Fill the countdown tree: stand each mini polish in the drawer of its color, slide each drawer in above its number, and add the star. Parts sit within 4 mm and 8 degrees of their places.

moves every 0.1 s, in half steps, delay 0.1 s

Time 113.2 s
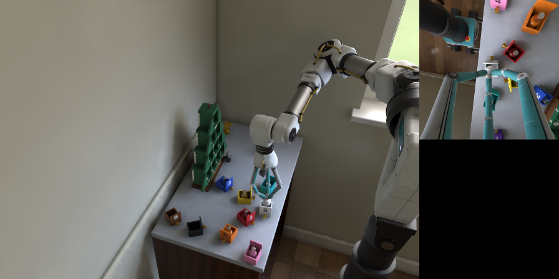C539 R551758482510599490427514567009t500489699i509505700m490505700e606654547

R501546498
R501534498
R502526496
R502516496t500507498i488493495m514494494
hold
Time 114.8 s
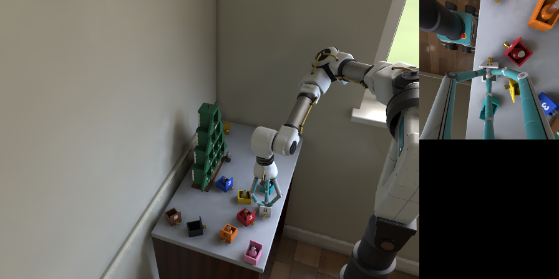C539 R551767482509599492425512565015t500485699i512506700m488506699e605659545

Rt500499500
R502488496t500495500i505503500m496503500
R502468496t500490501i509506500m492505500
R496446512499498502500t500490501m492505500e517468514
R487432536499494506500t500494500e533452523
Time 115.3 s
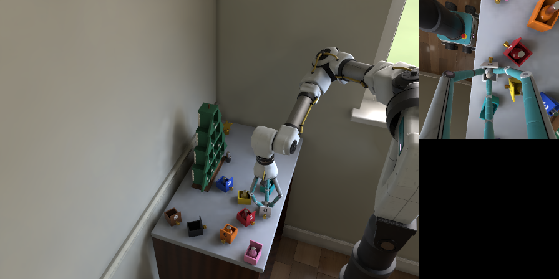C539 R551765482509599492425512566033t500477700i520511700m480511700e606657546

R476436566500490513500
R467458596501486519500
R462478613502484522500
R458490625501484523500
R457496629503484524500
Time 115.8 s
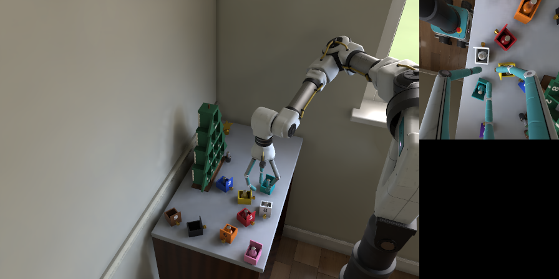C539 R545756498499600492419504559041t500473700i523513700m477513700e618649551

R457496631503482524500
R457498631505482525500e552480510
R455496630505482525500
R456496628507484524500
R456496628507484524500
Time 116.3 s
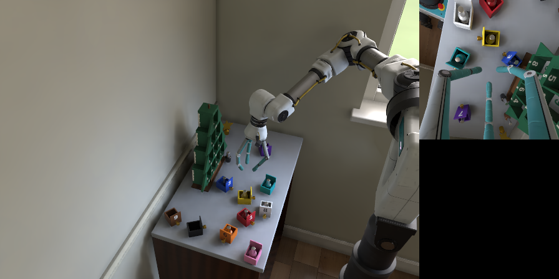C539 R533755528482598492413487548041t500473700i523513700m477513700e628645553

R457500627507484524500
R456504624507484524500
R458512603507486520500
R466522572506490514500
R476524540504494509500
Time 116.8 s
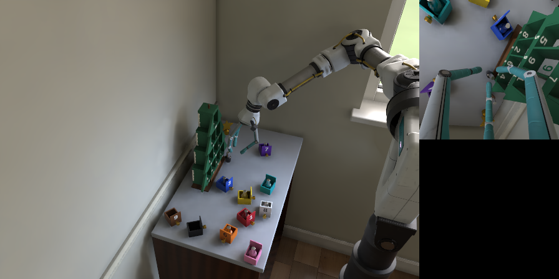C539 R524757550469595494411474538041t500473700i523513700m477513700e629646553

hold
hold
hold
hold
R492522493t500503500i497498500m503498500e481506497
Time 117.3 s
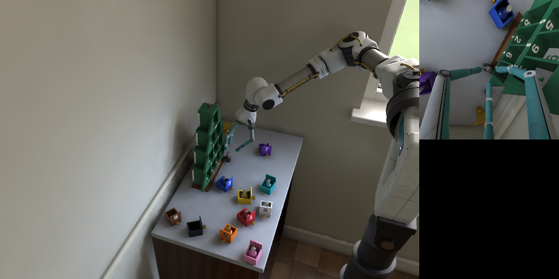C539 R522759554466594494412471536041t500473700i523513700m477513700e628647552

R485542494t500505500i495497500m505497500e467514494
R483548493t500505500i495497500m505497500
R487538495t500505500i495497500m505497500
R494522494t500505500i495497500m505497500
Rt500505500i495497500m505497500
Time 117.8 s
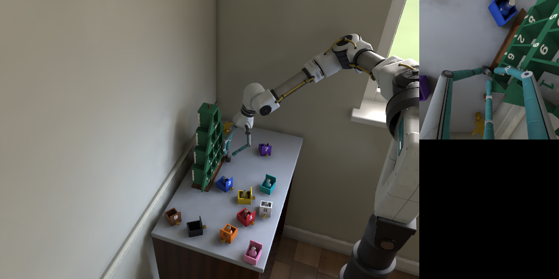C539 R519767553467594494411471536026t500480699i516509700m483509700e622650551

Rt500505500i495497500m505497500
Rt500505500i495497500m505497500
Rt500505500i495497500m505497500
Rt500505500i499499500
Rt500503499i494497498m505497498
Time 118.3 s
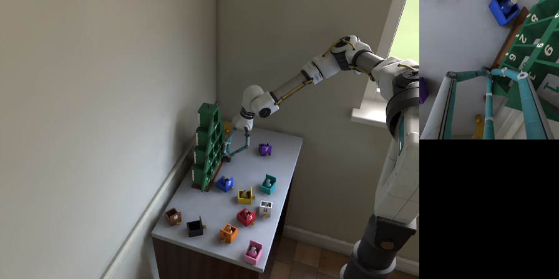C539 R519768553466594494412471536012t500487700i511506701m489506701e622650551

Rt500506497i489494495m511494495
Rt500509496i485492494m514492494
Ri487493494m513493494
R501486498
R501466498
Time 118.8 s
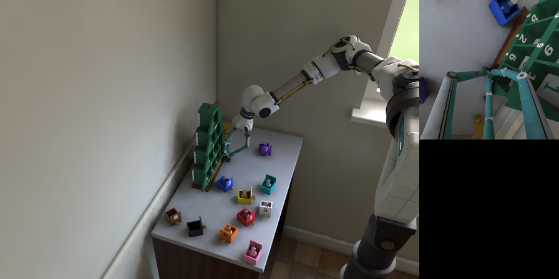C539 R519768553466594494412471536009t500488699i510505699m491505700e622650551

R501434494
R505404487500498500500
R513398464500488500500
R525414429500472500500
R534444395501458498500
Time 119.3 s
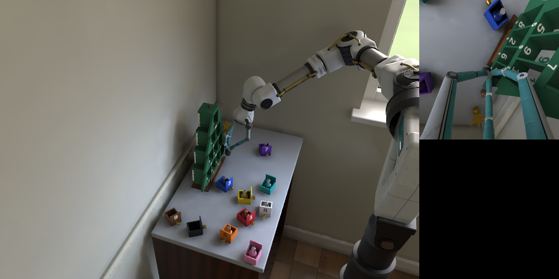C539 R520753550466594493411470533009t500488699i509505699m490505699e628644553

R538470375501450498500e519482503
R527486365500444500500e502492501
R516494361498440499500e476498498
R497496358498436499500
R481496358498434499500
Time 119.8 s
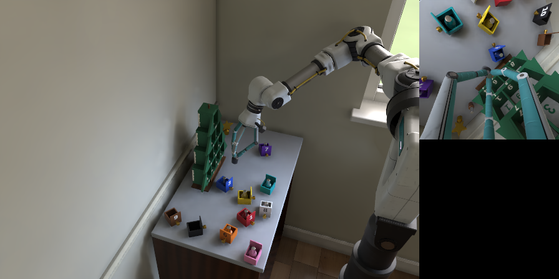C539 R525748525471594482404471499009t500488699i509505699m490505699e628643553

R467496359500432500500
R457496361500432500500e397506481
R449496363500432500500
R441496366498432499500
R433498371498432499500
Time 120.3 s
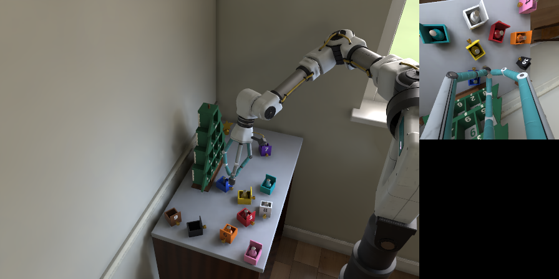C539 R518748496483594471416471455009t500488699i509505699m491505699e606645549

R424496375500432500500
R412496382500434500500e359514424
R401496392500438500500e356514409
R391498403500442500500i487495495e360512397
R388502412501446503500e368520386
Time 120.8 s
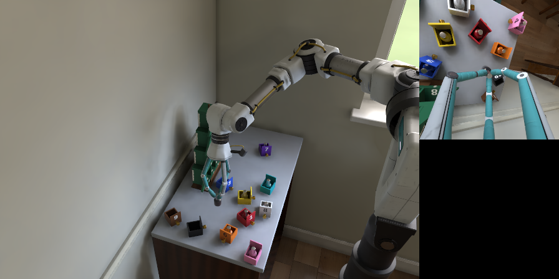C539 R499748470500594466448471420009t500488699i509505699m490505699e577648533

R403510427501454503500e391522391
R429520446501466503500
R461524467500480500500
R482518483
hold
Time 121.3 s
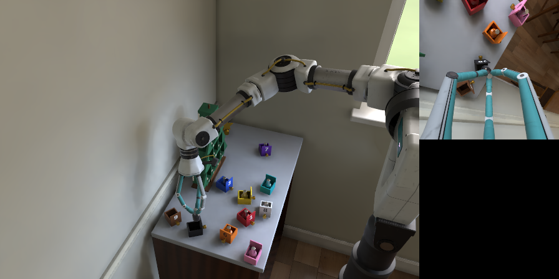C539 R486752460508594466468471410009t500488699i509506699m490505699e561652516

R498500499501500503500
R501498498
Ri488493496
R501500498502500501500
R502512496506500501500
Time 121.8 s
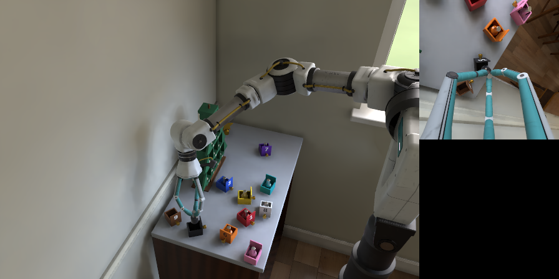C539 R485753460507594467468470410009t500488699i509505699m490505699e561652516

R501526494510500503500
R502544492512500504500
R501554494510500503500
R503554495
R502546496
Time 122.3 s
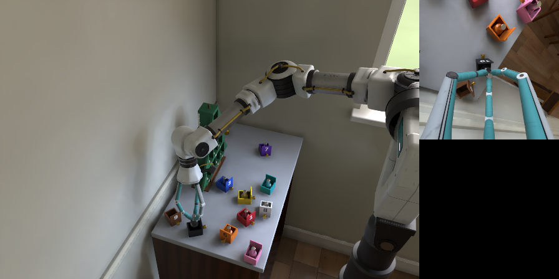C539 R485760460506596472469475408009t500488699i509505700m490505699e560656513

R501536498
R502528496502500501500
R502516496
hold
hold
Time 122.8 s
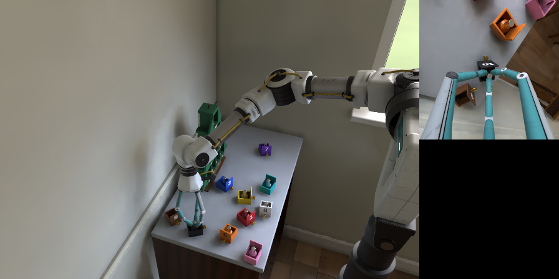C539 R485767460506596473469476408009t500488699i509505700m490505699e559659511

hold
hold
hold
R502498496500498500500t500504499i493497498m506496498
R501498498500496500500t500499500i500500501m500500501
Ri501500500m499500500
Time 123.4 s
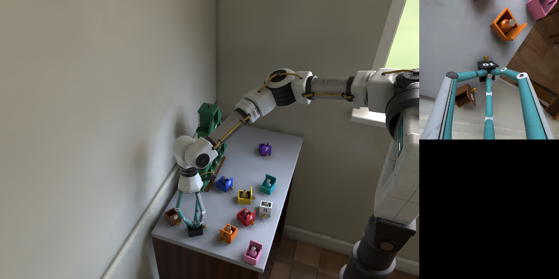C539 R485767460506596473469476408010t500488699i510506700m490505700e559660511

Rt500499500i501501500m499501500
Rt500498500i502501499m499501499
R502498496t500497500m498501500
Ri502501500m498501500
Rt500499500i503502500m498501500
R502486496t500496500i505503500m495503500e499490502
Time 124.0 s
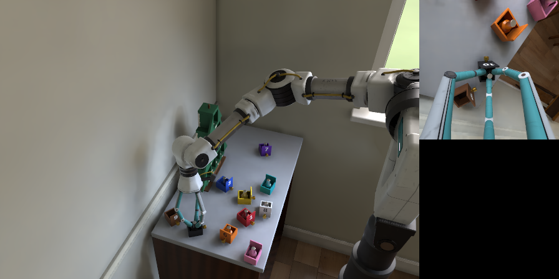C539 R485767460506596473471476408018t500484699i513507700m487507700e559660511

R501466498t500490501i509506500m491506500e500478509
R513444509502500501500t500490500i508505500m491505500e511464531
R532430529504498502500t500494500e529454556
R558436552504498502500e549452578
R581456573505498503500
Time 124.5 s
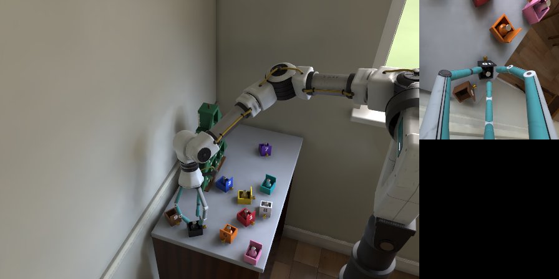C539 R488759463505597474471477407040t500473699i523513700m477513700e563652519

R596476588506498501500
R601488595506496501500
R599490599508496502500e591476579
R594492603508496502500e595478572
R589492609509498500500e595478565
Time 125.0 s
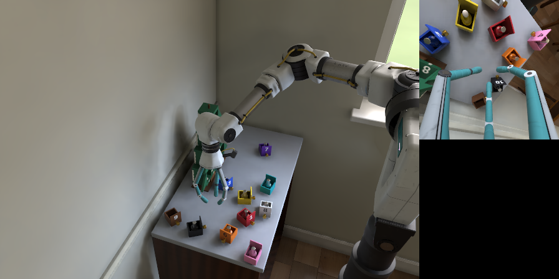C539 R506755482504598479473481406041t500473699i523514700m477513700e581646537

R581494614509498500500e594482558
R575494618509498500500e589480550
R566492622509496500500e584478543
R560492625508496502500
R556492628508496502500
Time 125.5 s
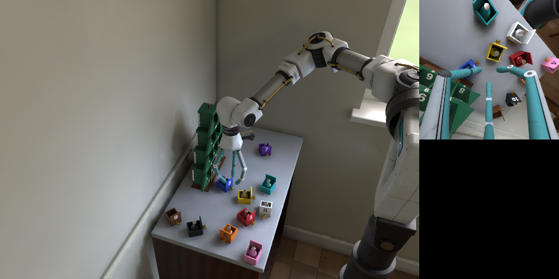C539 R522754506503599485475486404041t500473699i523514700m477513700e600642547

R553492629510496503500
R553492629511496501500
R553492629511498501500e567488518
R552492630511498501500e567486516
R550492631511498501500e557488513
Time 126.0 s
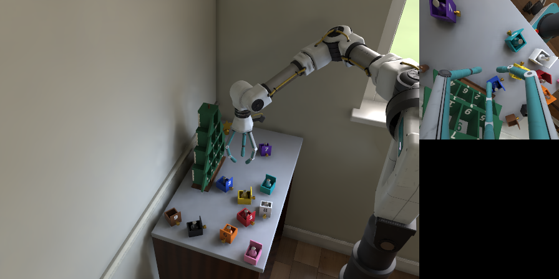C539 R533753534502600491478491403041t500473699i523514700m477513700e616640552

R547492632509496500500e554492509
R535492633509496500500e536496506
R518492635508496502500e512498502
R489494630508498502500
R453492620508498502500
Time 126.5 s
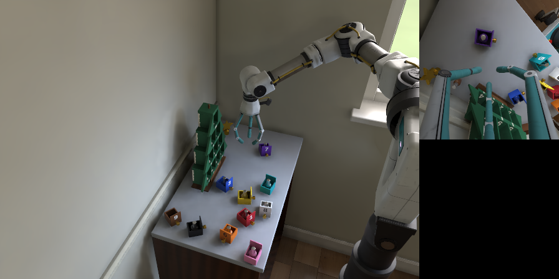C539 R539752565500600497480497402041t500473699i523514700m477513700e621639553

R421494605
R398494588
R389504558504500500500e357534450
R391516521e366540441
R413530492e392542444
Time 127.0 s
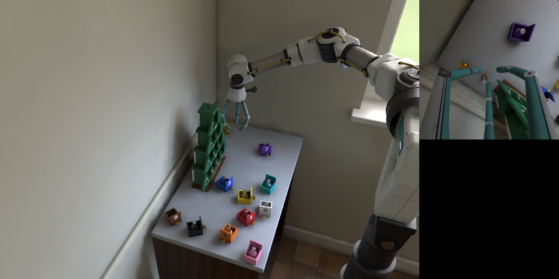C539 R522752582500600498481498402041t500473699i523514700m476513700e598644546

R445540479e426540456
R474538481
hold
R501510494
hold
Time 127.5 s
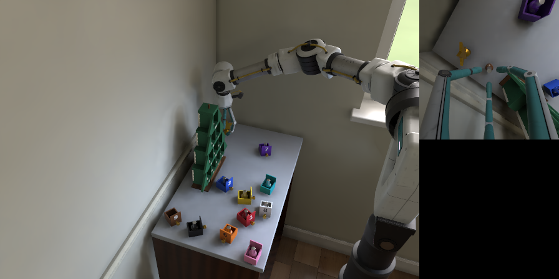C539 R513759580500600499481500402041t500473699i523514700m476513700e589649540

hold
R502496496
R502500496t500502500i497498500m503499500
R502520496t500505500i495497500m505497500
R502540496
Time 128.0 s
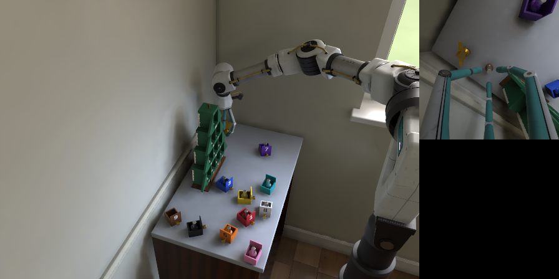C539 R513761580500600500481500402035t500476699i520512700m479512700e588649540

R502544496t500505500i495497500m505497500
R502536496t500505500i495497500m505497500
Rt500505500i495497500m505497500
R505508496t500505500i495497500m505497500
Rt500505500i495497500m505497500
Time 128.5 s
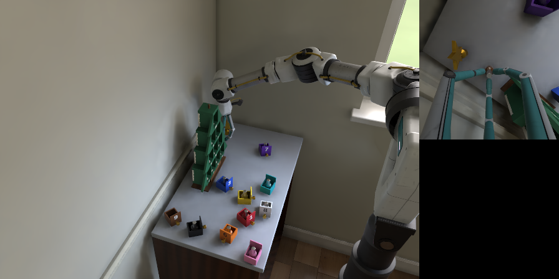C539 R513768580500600500481500402016t500485699i512507700m488507700e586654537

Rt500505500i495497500m505497500
Rt500505500m504498500
Rt500501500i497498499m503499499
Rt500504498i492495496m508496496
Rt500509496i487492494m513493494
